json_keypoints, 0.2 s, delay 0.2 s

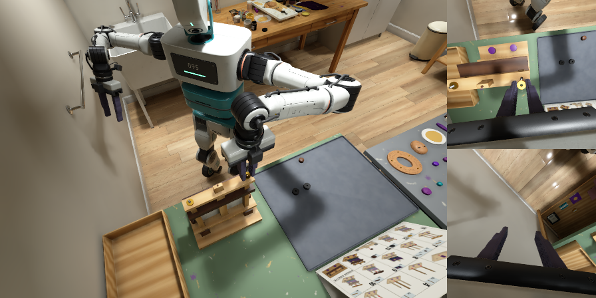R 375 -330 265, 35 0 -94, 0 100 0, 66. L 428 351 343, 1 0 -100, -81 59 -1, 20. Base. Camera 715 474 906, -49 -33 -81, -47 88 -8
{"right": {"points": [333.2, -330.0, 378.1, 374.7, -373.4, 265.5, 374.7, -286.9, 265.4]}, "left": {"points": [427.3, 351.5, 463.4, 412.0, 362.8, 343.3, 444.3, 339.1, 343.6]}, "base": [0.0, 0.0, 0.000]}

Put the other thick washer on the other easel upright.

{"left": {"points": [422.8, 346.5, 459.7, 411.4, 354.9, 339.6, 435.7, 337.1, 339.8]}}
